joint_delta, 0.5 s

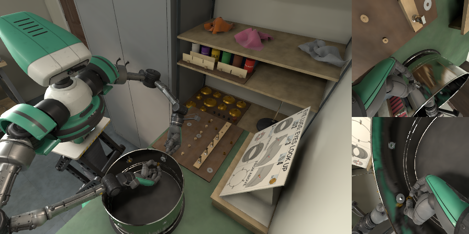R joints 74 70 -98 124 70 -13 138, 435 -55 106, 15 99 -1, 58 -9 -81, 3, tips 18 34 107, 18 57 108, 7 45 63, -10 43 56, -22 41 51. L joints 57 49 -64 100 111 -55 107, 459 14 114, -15 -99 0, -22 3 98, 0, tips 14 -38 124, 19 -52 125, 6 -45 63, -10 -43 56, -22 -42 51. Torso joints 345. Base. Camera 664 -485 833, -24 70 -68, 95 32 0

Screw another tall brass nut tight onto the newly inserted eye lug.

R520489506490537487482497t500506497i501494496m500500500r500500500l500500500 L500500500500501500499500t505486495i500513494m500500500r500500500l501500501 B500500500
